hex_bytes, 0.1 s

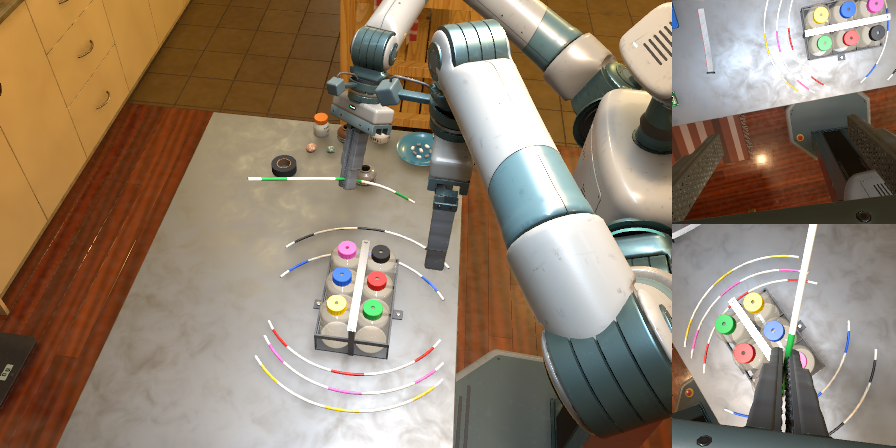R 21 855 890, -18 91 -38, -59 21 78, 4. L 140 629 576, 0 100 0, 20 0 98, 128. Camera 1167, 0 74 67, 100 0 0

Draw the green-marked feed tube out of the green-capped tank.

75E8ED82F7B176E89FFF5800800800800800800000
